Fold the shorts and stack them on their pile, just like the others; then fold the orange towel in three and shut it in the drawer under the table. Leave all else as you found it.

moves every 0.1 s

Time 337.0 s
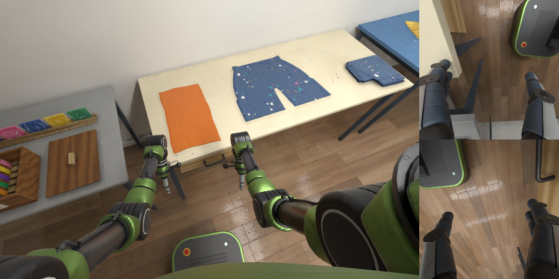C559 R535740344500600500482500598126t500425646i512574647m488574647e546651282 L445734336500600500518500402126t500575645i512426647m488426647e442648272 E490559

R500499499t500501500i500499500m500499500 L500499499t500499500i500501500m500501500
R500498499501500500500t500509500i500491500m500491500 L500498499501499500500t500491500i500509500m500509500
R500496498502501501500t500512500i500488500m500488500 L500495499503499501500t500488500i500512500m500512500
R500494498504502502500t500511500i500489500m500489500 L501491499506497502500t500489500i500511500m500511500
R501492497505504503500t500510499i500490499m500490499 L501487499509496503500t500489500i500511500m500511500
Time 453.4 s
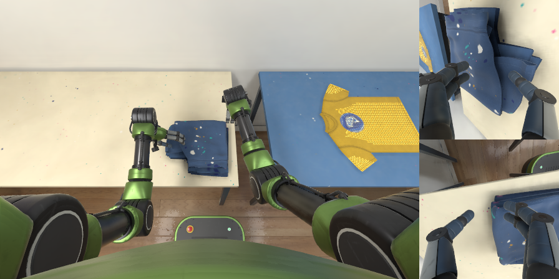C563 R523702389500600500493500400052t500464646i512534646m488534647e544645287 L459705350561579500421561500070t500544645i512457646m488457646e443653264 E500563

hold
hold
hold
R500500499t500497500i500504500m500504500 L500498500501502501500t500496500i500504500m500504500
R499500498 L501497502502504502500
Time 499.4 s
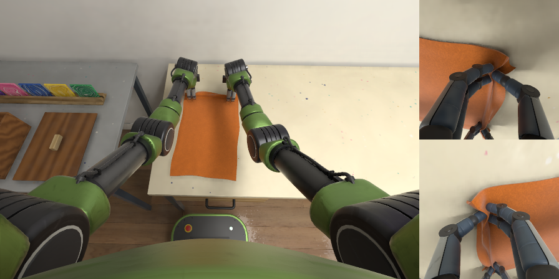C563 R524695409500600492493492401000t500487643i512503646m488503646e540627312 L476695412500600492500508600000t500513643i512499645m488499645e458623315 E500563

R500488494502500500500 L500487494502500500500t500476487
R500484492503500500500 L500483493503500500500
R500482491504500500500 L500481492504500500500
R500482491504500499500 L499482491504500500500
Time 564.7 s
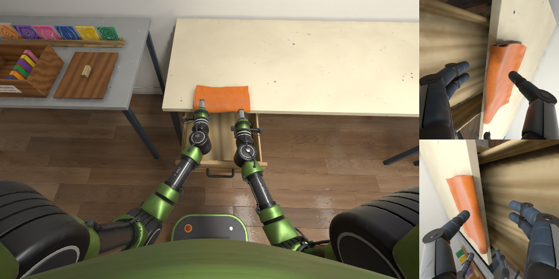C563 R532691372502569573498573431069t500456646i512543647m488543647e557654238 L490690382500572570500430572069t500544645i512458646m488458647e448654255 E500563

R503508537505500500500 L507512512508502500500
R502507532504500500500 L506510510507502499500
R501505524 L505507508
R500504517502500500500 L504505505504501500500
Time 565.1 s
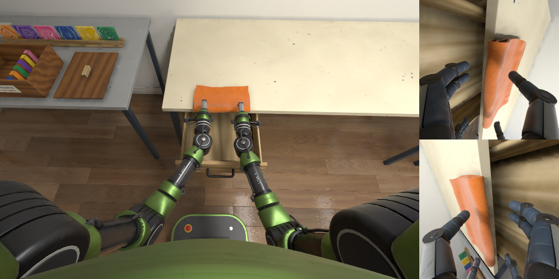C563 R533694384502565576498576435069t500456646i512543647m488543647e554654247 L492694386502566576501424565069t500544645i512458646m488458647e450653258 E500563

R500502510 L502503503
hold
hold
L500499499
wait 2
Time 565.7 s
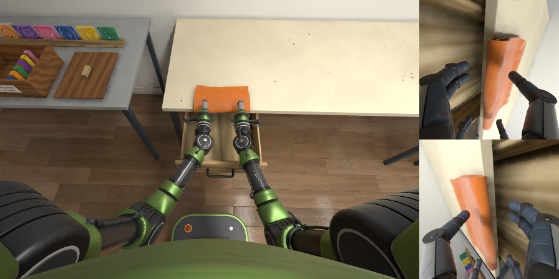C563 R533694386502564576498577436069t500456646i512543647m488543647e553654250 L493694387502564577502423564069t500544645i512458646m488458647e450653259 E500563

R500501506t500505500i500495500m500495500 L500500505t500495500i500505500m500505500
R500502511 L500502510
R501503514i500495500m500495500 L500503513t500495500i500505500m500505500
R500503511t500505500i500495500m500495500 L500503511t500495500i500505500m500505500
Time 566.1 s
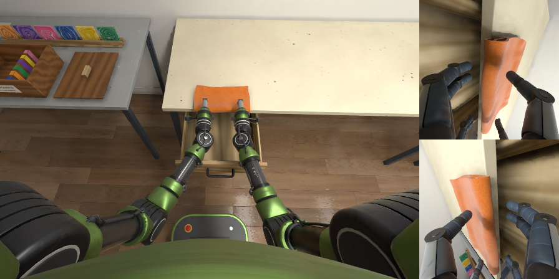C563 R533695390502564577498577436060t500461646i512538647m488538647e552654253 L493695390502564577502423564060t500539645i512462646m488462647e452653262 E500563

R500502508t500505500i500495500m500495500 L500502508t500495500i500505500m500505500
R500502505t500505500i500495500m500495500 L500501505t500495500i500505500m500505500
R500501504t500505500i500495500m500495500 L499502503t500495500i500505500m500505500
Rt500506500i500495500m500495500 Lt500495500i500505500m500505500
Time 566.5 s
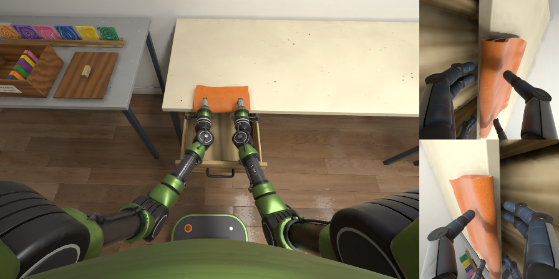C563 R533696392502564577498577436049t500467646i512533647m488533647e552654256 L493696392502564577502423564048t500533645i512468647m488468647e452652264 E500563

R500501501t500506500i500495500m500495500 L500501501t500495500i500505500m500505500
R500501500t500506500i500495500m500495500 Lt500496500i500505500m500505500
Rt500506500i500495500m500495500 L500500500t500495500i500505500m500505500
Rt500506500i500495500m500495500 L500500499t500496500i500505500m500505500
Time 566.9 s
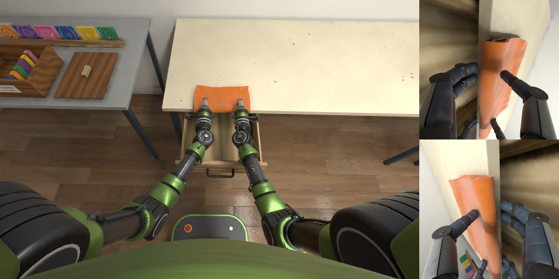C563 R533697392502564577498577436036t500474646i512527647m488527647e552654256 L493697393502564577502423564037t500528645i512473647m488473647e453652265 E500563

Rt500506500i500495500m500495500 Lt500496500i500505500m500505500
R500499498t500506500i500495500m500495500 L500499498t500496500i500505500m500505500
R500499497t500506500i500495500m500495500 L500499497t500496500i500505500m500505500
R500498497t500506500i500495500m500495500 L500498497t500496500i500505500m500505500
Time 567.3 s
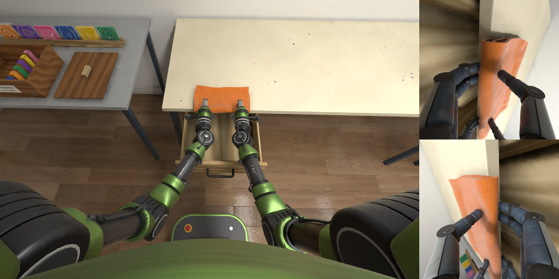C563 R533697392502564576498577436025t500480646i512522647m488522647e552654256 L493697392502564577502423564028t500524645i512478647m488478647e453652264 E500563

R499498497t500506500i500495500m500495500 L500498497t500496500i500505500m500505500
R499497497t500506500i500495500m500494500 L500497497t500496500i500505500m500505500
R499497497t500506500i500495500m500494500 L499497497t500496500i500505500m500505500
R500497497t500507499i500495500m500494500 L499497497t500496500i500505500m500505500
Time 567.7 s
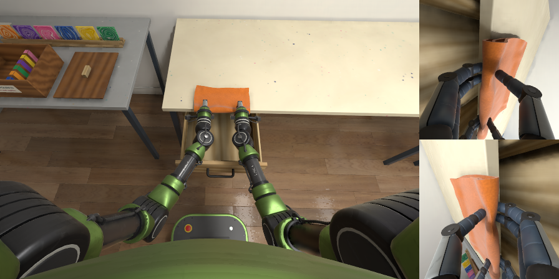C563 R533696391502564577498577436012t500487646i512516647m488515647e552654255 L493696392502564577502423564017t500519645i512484647m488484647e452652264 E500563

R500497498t500507499i500495500m500494500 L500497498t500496500i500505500m500505500
Rt500507499i500495500m500494500 Lt500496500i500505500m500505500
R500498499t500507499i500494499m500494499 L500498499t500495500i500505500m500505500
Rt500502499i500494499m500493499 Lt500495500i500505500m500506500
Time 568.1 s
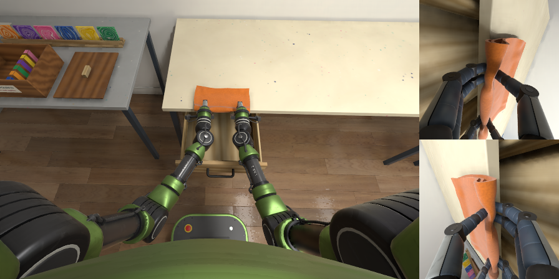C563 R533696391502564577498577436006t500489647i512513647m488512648e552654255 L493695392502564577502423564010t500515646i512489647m488489647e452652263 E500563

Ri500493499m500493499 Lt500494500i500506500m500506500
Rm500493499 Lt500493499i500506499m500507499
Ri500494499m500492499 Lt500498499i500507499m500508499
Ri500493499m500492499 Li500508499m500509499
Rm500494498 Lt500490496i500507497m500507497
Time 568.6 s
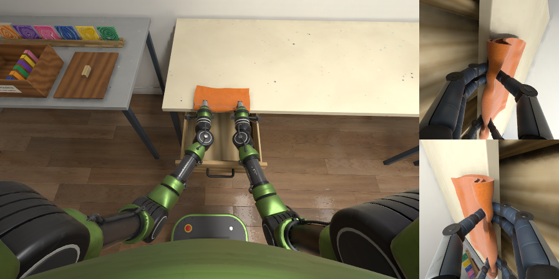C563 R533696391502564576498576436005t500486647i512509647m488508648e552654255 L493695391502564577502423564008t500517647i512492648m488493648e452653263 E500563

Ri500493499m500497498 Lt500477490i500515493m500515492
Ri500492499 Lt500466482i500522487m500523486
Rt500506497i500496498m500495498 Lt500464479i500525485m500526485
Rt500516493i500490495m500487495
Rt500525487i500483491m500480491
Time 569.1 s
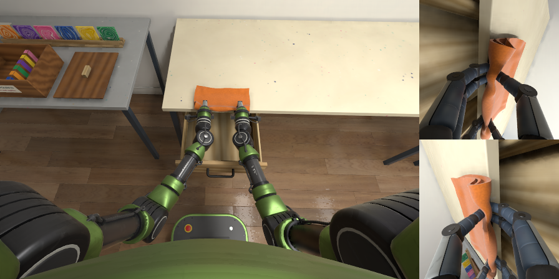C563 R533696391502564576498576436004t500486647i512507647m488506647e552654255 L493695391502564577502423564004t500514646i512494647m488494647e452653263 E500563

Rt500531483i500478488m500476488
Rm500477488
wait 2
R500499497 L499499497
R500499494499500500500 L499500494499500500500
R499499490 L500500490498500500500
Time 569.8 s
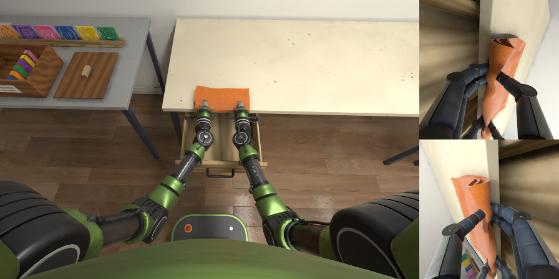C563 R533696390502565576498576435002t500487646i512506647m488506647e552654254 L493696391502564576502424564004t500514646i512494647m488494647e452653263 E500563

R499499487498500500500 L500499488497500500500
R500501485497500500500 L500499486497500500500
R500501484496500500500 L499501484496500500500t500466480
R500503485495500500500 L499503484495500500500
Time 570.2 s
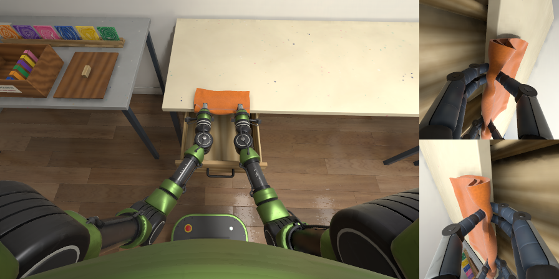C563 R533696386501567574498574433002t500487646i512506647m488506647e553654251 L493696387502567574502426567004t500514646i512493647m488494647e450653260 E500563

R499505486494500500500 L499505486494500500500
R500508488494500500500 L499508488494500500500
R500510489493500500500 L499511489494500500500
R500512490493500500500 L500512490494500500500
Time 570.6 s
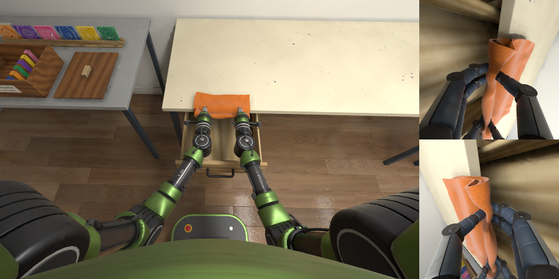C563 R533698382501572569499569428002t500487646i512506647m488506647e554654248 L493699382502572569502431572004t500514646i512493647m488494647e449654257 E500563

R499513491493500500500 L500513491493500500500
R499514491493500500500 L500513492493500500500
R500514492494500500500 L499513493493500500500
R500514493494500500500 L499513493494500500500
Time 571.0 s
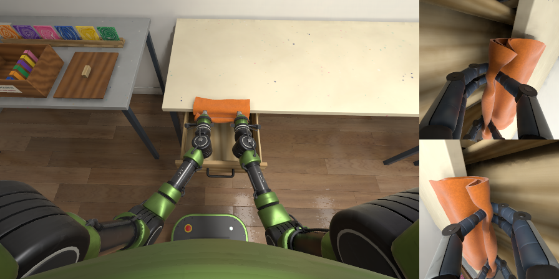C563 R532703379501577563499563423002t500487646i512506647m488506647e554654248 L493703380502578563502437577003t500514646i512493647m488494647e449654257 E500563

R500514494494501501500 L499514494494500500500
R500514494494501501500 L500515494494500500500
R500515494494500500500 L500515494494499500500
R500515494494500500500 L500515494494499500500
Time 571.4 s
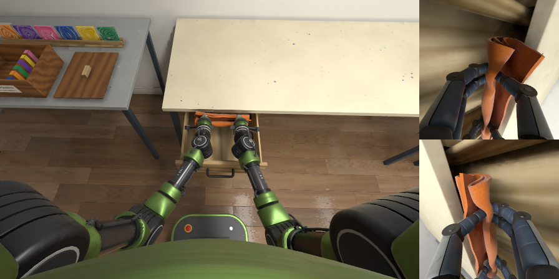C563 R533709377501582558498558418002t500487646i512506647m488506647e553654249 L493709378501582558502442582003t500514646i512493647m488493647e450653258 E500563

R500515494494500500500 L500515494494500500500
R500515494494500500500 L499515494494500500500
R500516494494500500500 L499516494494500500500
R500516494495500500500 L499516494495500500500
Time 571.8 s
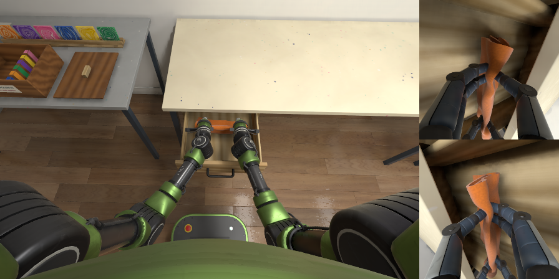C563 R533714375501585552498552415002t500487646i512506647m488506648e553654250 L493713376501585552502448585003t500513646i512493647m488493647e450653259 E500563

R500516494495500500500 L500517494495500500500
R500517492495500500500 L499516493495500500500
R499516491495500501500 L500515492495500500500
R499514490495500501500 L499514490495500500500
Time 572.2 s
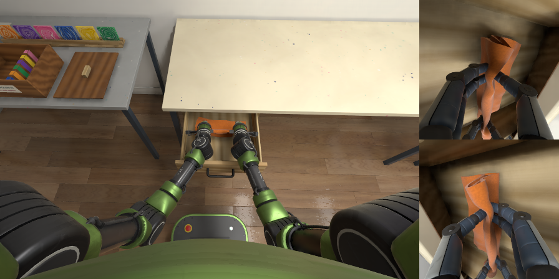C563 R533720373501588547498547412002t500488646i512506647m488506648e553654251 L492720373501589547502453588003t500513645i512492647m488493648e451653260 E500563

R499512491496500500500 L500512490496500500500
R500509492497500500500 L499509491497500500500
R500507493 L499507493498500500500
R500504495
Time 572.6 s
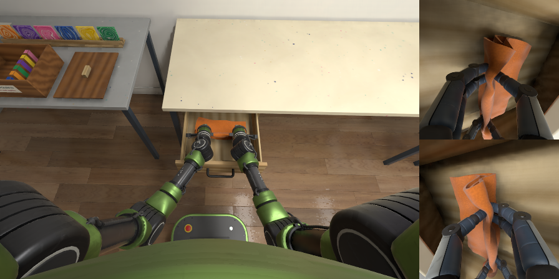C563 R532724370501590543498543410002t500488646i512506647m488506648e553654251 L492724371501590543502457590003t500513645i512492647m488493648e451653260 E500563

R500502497499501500500 L500502497
hold
hold
R500499499500500500500
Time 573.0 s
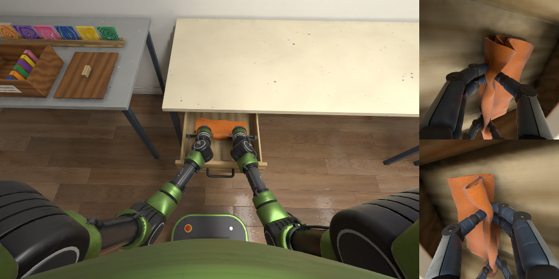C563 R532724369501591542498542409002t500488646i512506647m488506648e553654251 L492724370501590543502457590003t500513645i512492647m488493648e451653259 E500563

hold
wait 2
R500499498 L500499498499500500500
R500499495499500500500 L500499496
R500500492498500500500 L499499492498500500500
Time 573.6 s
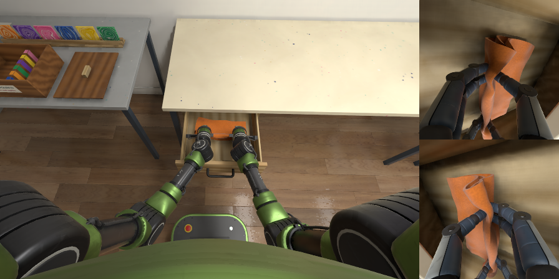C563 R532724369501591542498542409002t500488646i512506647m488506648e553654250 L493724370501591542502458591003t500513645i512492647m488493648e450653259 E500563

R500500489497500500500 L499500489497500500500
R499500486496500500500 L499501486496500500500
R499501484496500500500 L499502483495500500500
R499505482495500500500 L499505482495500500500
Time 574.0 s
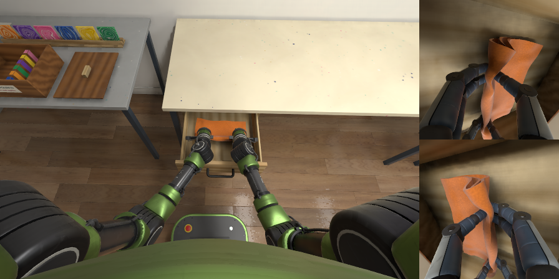C563 R532725365501592538498538408002t500488646i512506647m488506648e554654248 L492725365501592538502462592003t500513645i512492647m488493648e449654257 E500563

R500507482496500500500t500528484 L499507482496500500500
R500508484496500500500 L500508484497500500500
R500509487 L499509486497500501500
R500508490498500500500 L500508490
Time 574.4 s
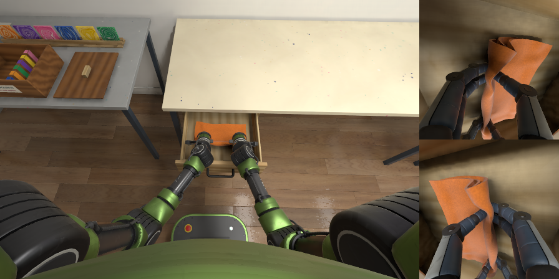C563 R532727359501594534498534406001t500488646i512507647m488506648e555654245 L492727360501594534502466594003t500513645i512492647m488493648e448654255 E500563

R500507492498500500500 L500506493498500500500
L500504495
hold
hold
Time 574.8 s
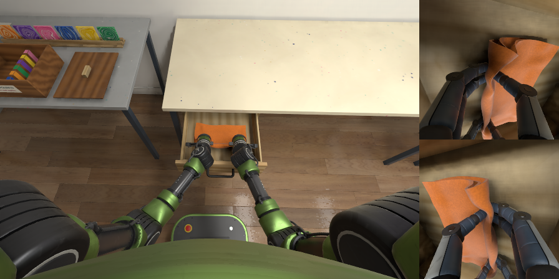C563 R532729358501595533498533405001t500488646i512507647m488506648e555654244 L492729358501594533503467594003t500513645i512492647m488493648e448654254 E500563

hold
R500500498499500500500t500527485 L499499498499499500500t500469482i500526486m500526485
R500500497498500500500t500518490i500488492m500486492 L499499497497500500500t500478488i500516491m500516490
R500500495496500500500t500500497i500505497m500504497 L500499496496500500500t500498497i500498497m500497497
R500500495496500500500t500487500i500517499m500517499 L500500495496500500500t500512500i500485499m500485498
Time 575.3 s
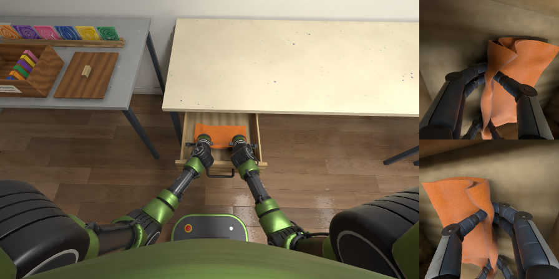C563 R532729357501595531498531405003t500488645i512508646m488508647e555654244 L492729357501595530502470595005t500512644i512490647m488490647e448654254 E500563

R500500495496500500500t500485501i500518500m500519499 L500500495496500500500t500515501i500484499m500484499
R499499495496500500500t500484502i500517501m500518500 L500500495496500500500t500516502i500484500m500484500
R499499495496500500500t500489501i500507501m500508500 L500499495496500500500t500509501i500492500m500492500
R499499494496500500500t500495500i500502500m500502500 L500499495496500500500t500502500i500498500m500498500
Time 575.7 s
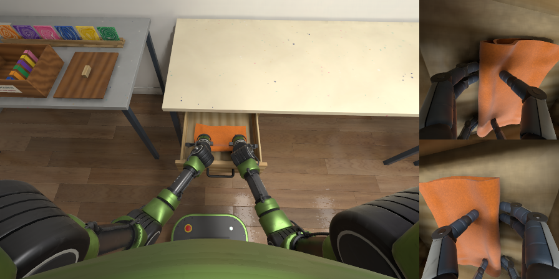C563 R532729355501597526498526403038t500472646i512526646m488527646e555654245 L492730356501597526502474597037t500528645i512474646m488473646e448654254 E500563

R500499494496500500500t500501500 L500499494496500500500
R500499495496500501500t500508498i500496499m500496499 L499499495496500500500t500494498i500504499m500505499
R500499496496500500500t500514497i500492498m500492499 L499499496496500501500t500489497i500508498m500508498
R499499497497500500500t500517495i500488497m500489497 L500499497497500500500t500498500i500501500m500501500
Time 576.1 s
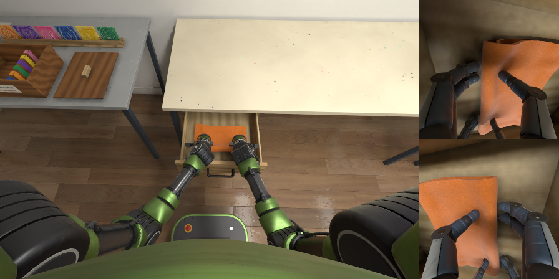C563 R532729354500598521498521402030t500477644i512523646m488524646e555654245 L492729354501598521502479598029t500523644i512477646m488477646e448654254 E500563

R499499498t500511497i500491498m500492498 L500499498498500500500t500503502i500498501m500498501
R500499499499500500500t500504500i500495500m500496500 Lt500506502
Rt500499502i500499501
Rt500498502i500501501m500501501
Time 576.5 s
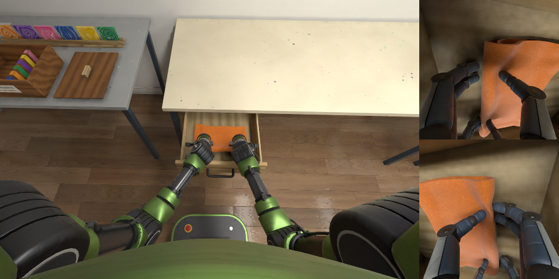C563 R532729353500598520498520402013t500486643i512515645m488516645e555654245 L492729354501598520502480598033t500526645i512475646m488476646e448654255 E500563

Ri500501501m500501501
Rt500498501
Rt500498501i500501501
Rt500498501
Rt500498501
Rm500501501
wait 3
R499497498499500500500t500498501i500501500 L500495499t500501500i500498500m500498500
R499494496t500495501i500504501m500503500 L500489498
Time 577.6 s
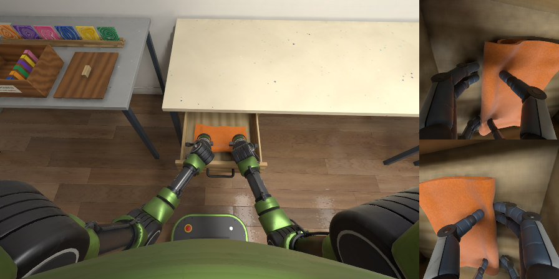C563 R532729353500598519498519402018t500483645i512517646m488519647e555654245 L492729354501598519502480598034t500527645i512475646m488475646e448654255 E500563

R500490494498500500500t500491501i500508501m500506500 L500482497
R500486493t500491500i500508500m500507500 L500477496
R501479494i500506500 L498472495
R501474496m500503500 L497469495501500500500
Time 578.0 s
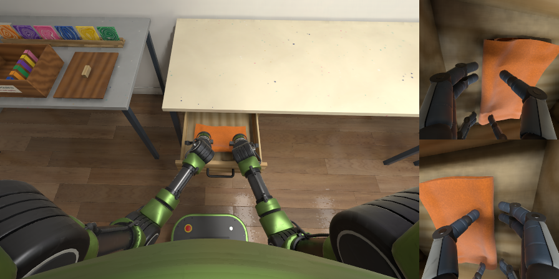C563 R532725351500598517498518402034t500473646i512525647m488525647e555654243 L492722353501598520502480598037t500527645i512473647m488474647e447654252 E500563

R501470497501500500500 L495467496502500500500
R502469497502500500500 L493467497503500500500
R502469496503500500500 L492468497503500500500
R503471495504500500500 L491468497504500500500
